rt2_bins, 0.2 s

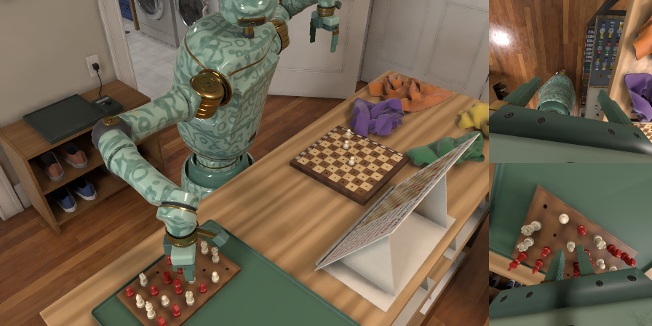R 341 -654 838, -1 1 -100, 50 -86 -1, 24. L 263 428 947, 0 0 -100, 89 -47 1, 110. Base. Camera 742 -1084 1630, -38 67 -64, 88 47 -3

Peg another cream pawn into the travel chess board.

0 128 128 114 128 128 128 200 128 128 128 128 128 128 0 128 128 128
